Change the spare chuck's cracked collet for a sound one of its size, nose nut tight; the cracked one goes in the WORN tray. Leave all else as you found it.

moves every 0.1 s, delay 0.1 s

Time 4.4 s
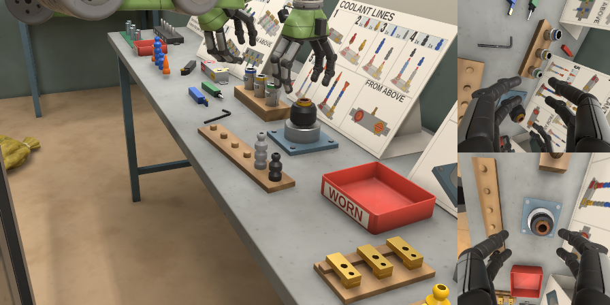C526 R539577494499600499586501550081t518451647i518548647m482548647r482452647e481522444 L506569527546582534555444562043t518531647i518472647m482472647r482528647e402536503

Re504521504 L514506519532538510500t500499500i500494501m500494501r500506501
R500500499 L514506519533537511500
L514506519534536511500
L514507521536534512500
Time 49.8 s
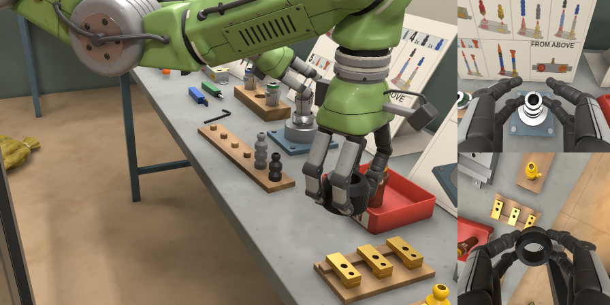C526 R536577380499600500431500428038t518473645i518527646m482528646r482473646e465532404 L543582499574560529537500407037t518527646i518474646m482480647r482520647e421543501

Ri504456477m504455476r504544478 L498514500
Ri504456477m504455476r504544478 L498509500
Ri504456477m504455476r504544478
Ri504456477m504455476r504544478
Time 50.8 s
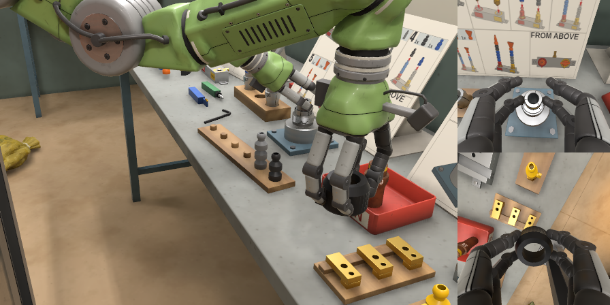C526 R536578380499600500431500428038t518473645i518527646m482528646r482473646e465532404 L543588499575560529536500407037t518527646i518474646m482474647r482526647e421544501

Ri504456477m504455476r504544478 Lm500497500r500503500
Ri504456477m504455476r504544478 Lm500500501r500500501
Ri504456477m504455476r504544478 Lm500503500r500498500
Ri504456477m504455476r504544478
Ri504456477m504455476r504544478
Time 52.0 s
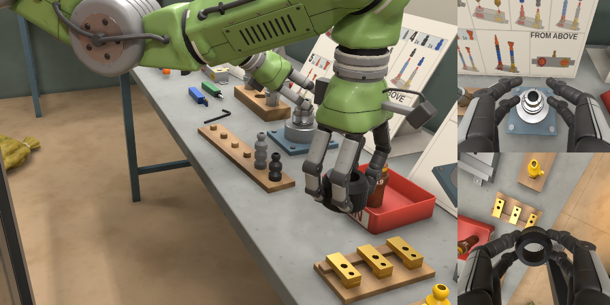C526 R536578383499600500432500427038t518473645i518527646m482528646r482473646e464532404 L541586498575560529536500407037t518527646i518474646m482469647r482531646e420544501

R501498550500495499500i504456477m504455476r504544478 L473480514500496500500
R501498554500495500500i504456477m504455476r504544478 L477484529499494501500
R502499555501495500500i504456477m504455476r504544478 L485490541499494501500
R503499554501495500500i504456477m504455476r504544478 L491495546500494500500
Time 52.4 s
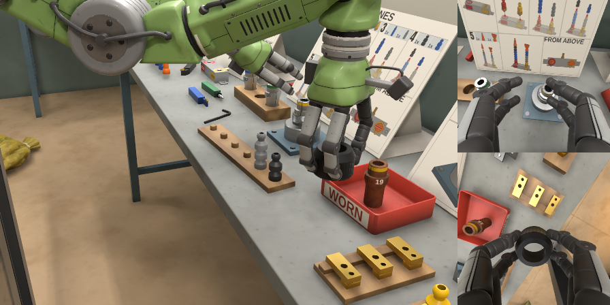C526 R536577404500600499437499422038t518473645i518527646m482528646r482473646e462533409 L530579506572561533542499409037t518527646i518474646m482469647r482531646e411542503

R504499554501494500500i504456477m504455476r504544478 L492496547501493500500
R503499554501494500500i504456477m504455476r504544478 L492496547501493500500
R503498554501495500500i504456477m504455476r504544478 L491497546501493500500
R502498554501495500500i504456477m504455476r504544478 L491496546501493499500
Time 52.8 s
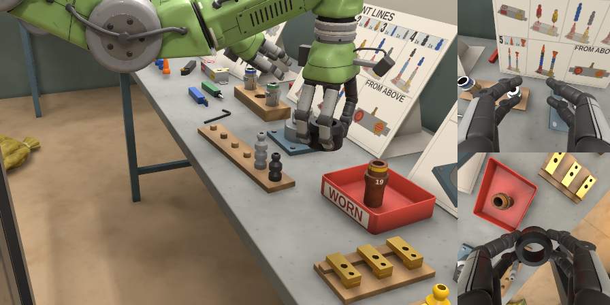C526 R538578428499600499444499417038t518473645i518527646m482528646r482473646e464534414 L527578527569561539550500413037t518527646i518474646m482469647r482531646e407541504

R502498554501495499500i504456476m504455475r504544477 L492496546500493499500
R502499555501494499500i504456476m504455475r504544477 L492496542500494500500
R503499555501494500500i504456477m504455476r504544478 L493497535501495500500
R503498554501495500500i504456477m504455476r504544478 L496497523
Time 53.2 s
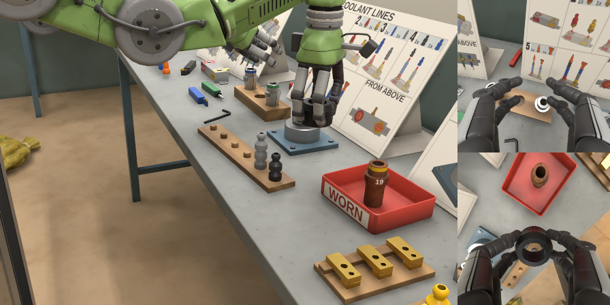C526 R539578449500600499450499413038t518473645i518527645m482528646r482473646e469534421 L524576544566561545557499418037t518527646i518474646m482469647r482531646e407541503

R503498554501495500500i504456477m504455476r504544478 L498498510501498500500
R503498553501495499500i504456476m504455475r504544477
R503497553501494499500i504456476m504455475r504544477
R503499553501494499500i504456477m504455476r504544478
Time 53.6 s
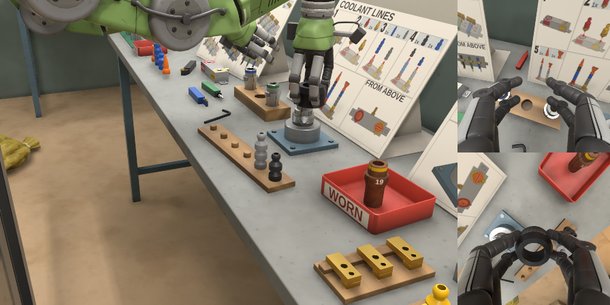C526 R540578473499600499457499410038t518473645i518527646m482528646r482473646e477532432 L523576551564560548559500420037t518527646i518474646m482469647r482531646e408541503

R503502553501495500500i504456477m504455476r504544478
R503511544502495500500i504456477m504455476r504544478
R502522526502495499500i504456476m504455475r504544477
R500527511i504456476m504455475r504544477 L499499499
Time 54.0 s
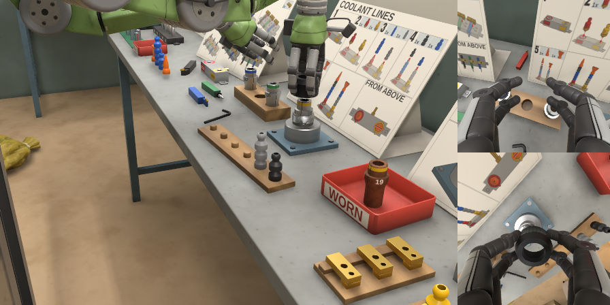C526 R541582497499600499466499406038t518473645i518527646m482528646r482473646e484528446 L523576551564560548560500420037t518527646i518474646m482469647r482531646e407541503

R500523501501498499500i504456477m504455476r504544478
R500515498501486499500i504456477m504455476r504544478
R500509497501466500500i504456477m504455476r504544478
R500505498501453500500i504456476m504455475r504544477
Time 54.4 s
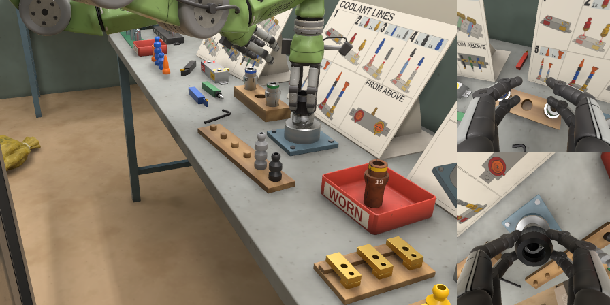C526 R541591499499600499483499401038t518473645i518527646m482528646r482473646e484531447 L523576551564560548560500420037t518527646i518474646m482469647r482531646e407541503

R500503499501448500500i504456476m504455475r504544477
R499503499501447500500i504456476m504455475r504544477
R499504499500448500500i504456477m504455476r504544478
R498505499500448500500i504456477m504455476r504544478
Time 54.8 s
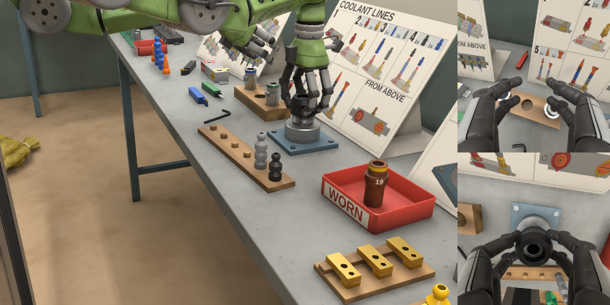C526 R541593499500600500558500418038t518473645i518527645m482528646r482473646e484530447 L523576551564560548560500420037t518527646i518474646m482469647r482531646e407541503

R498507499500448500500i504456477m504455476r504544478
R499504499500460500500i504456477m504455476r504544478
R499502499500481500500i504456477m504455476r504544478
R499501499i504456477m504455476r504544478
